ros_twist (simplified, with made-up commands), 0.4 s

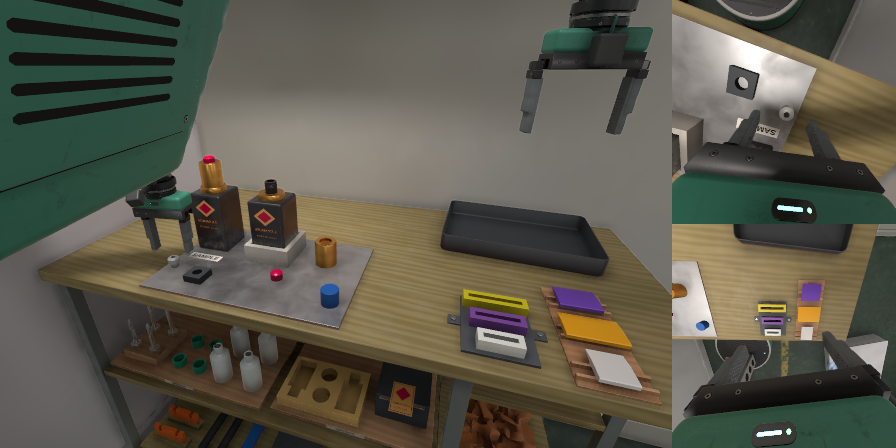R 462 -519 1141, 0 0 -100, 0 -100 0, 110. L 535 202 863, -1 0 -100, 4 100 0, 69. Base. Camera -83 -240 1223, 90 11 -42, 12 -99 -1

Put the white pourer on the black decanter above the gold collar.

right_twist: {linear: {x: 0.000, y: 0.000, z: 0.000}, angular: {x: 0.00, y: 0.00, z: 0.00}}
right_gripper: {position: 0.110}
left_twist: {linear: {x: 0.000, y: 0.001, z: -0.015}, angular: {x: 0.00, y: -0.01, z: 0.10}}
left_gripper: {position: 0.069}
cmd_vel: {linear: {x: 0.000, y: 0.000}, angular: {z: 0.000}}
